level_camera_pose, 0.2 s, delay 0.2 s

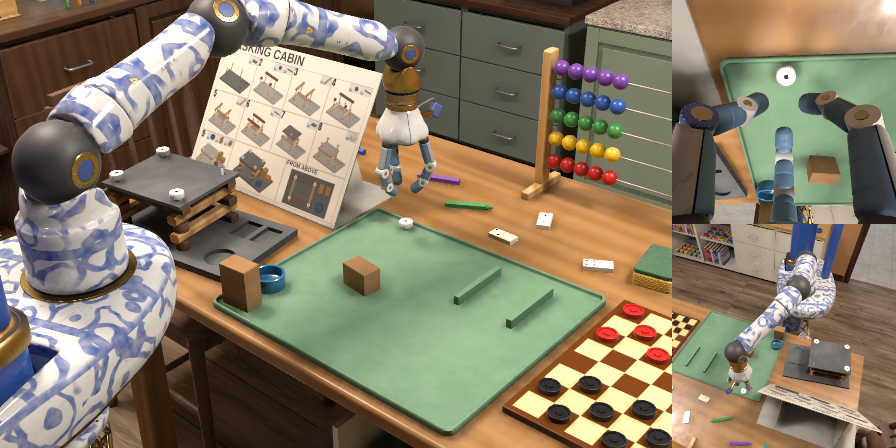R 88 739 1482, -1 100 -1, 26 0 -97, 32, tips 0 -24 147, 20 12 147, -21 12 147. Base. Camera 840, -2 48 88, 100 4 0
R522685621499600499526500403032t500500500i500500500m500500500 B500500500

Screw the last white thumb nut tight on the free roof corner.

R523691621500600500527500404032
